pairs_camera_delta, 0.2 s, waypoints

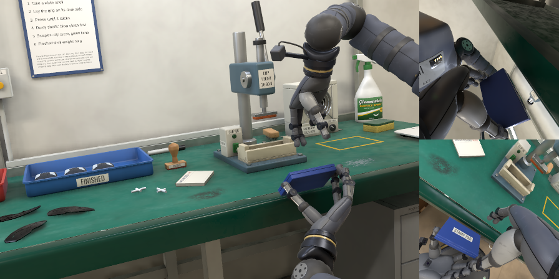R 221 -5 934, 21 97 -9, -31 15 94, 88, tips 15 -5 125, 24 98 126, 6 98 125, -10 40 66, -22 39 60. L 216 86 904, -31 -79 53, -94 17 -30, 96, tips 15 16 121, 21 -106 124, 4 -107 125, -13 -102 121, -28 -99 105. Camera 1076, -9 -98 -20

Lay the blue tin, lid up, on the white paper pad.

R: position x=-6 y=+9 z=-4 rotation rx=-0.5 ry=+0.1 rz=+0.0 grip=-1 thumb thumb_x=+0 thumb_y=+0 thumb_z=+0 index index_x=+0 index_y=+0 index_z=+0 middle middle_x=+0 middle_y=+1 middle_z=+0 ring ring_x=+0 ring_y=+0 ring_z=+0 little little_x=+0 little_y=+0 little_z=+0 | L: position x=+2 y=-6 z=+0 rotation rx=+7.9 ry=-1.3 rz=+2.6 grip=-4 thumb thumb_x=-2 thumb_y=-7 thumb_z=+1 index index_x=+0 index_y=+7 index_z=+2 middle middle_x=+1 middle_y=+1 middle_z=+0 ring ring_x=+0 ring_y=+0 ring_z=+0 little little_x=+0 little_y=-1 little_z=+0
